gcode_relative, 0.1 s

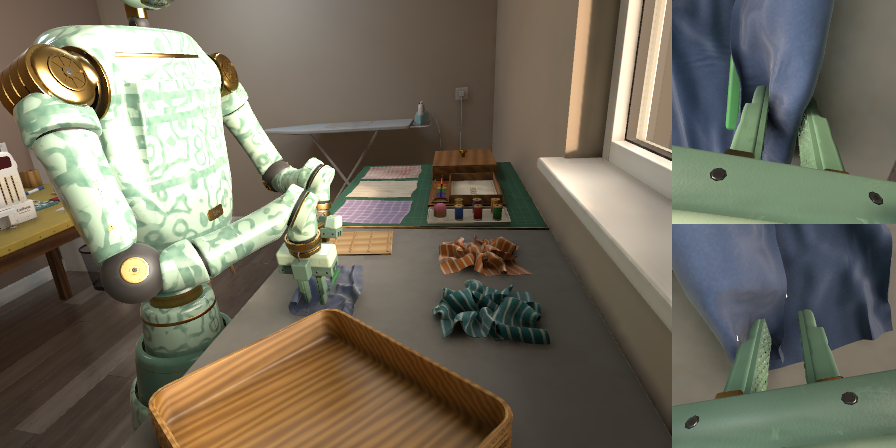R 377 -43 23, 0 20 -98, 100 -2 0, 24. L 341 85 30, -1 -21 -98, -100 2 1, 23. Base. Camera 670 -792 454, -28 90 -33, 96 27 -8

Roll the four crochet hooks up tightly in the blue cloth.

T2 G91 G1 X-1.2 Y-0.7 Z0.0 A0.0 B0.0 C0.0 S31.3
